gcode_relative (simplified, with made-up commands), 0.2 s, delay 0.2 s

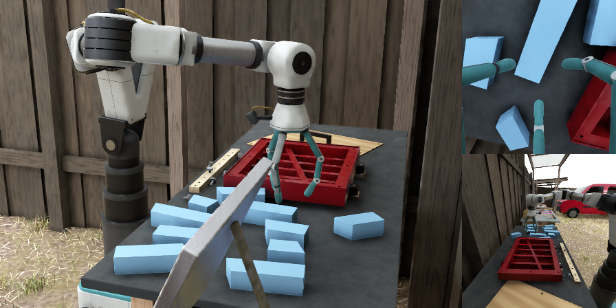R 601 -296 76, 0 0 -100, 16 99 0, 74, tips 0 -44 199, 38 22 200, -38 22 200. Base. Camera 883 -1421 521, -33 90 -30, 94 35 0

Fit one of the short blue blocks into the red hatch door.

G91 G1 X2.2 Y-9.1 Z11.8 A0.0 B0.0 C0.0 S73.8
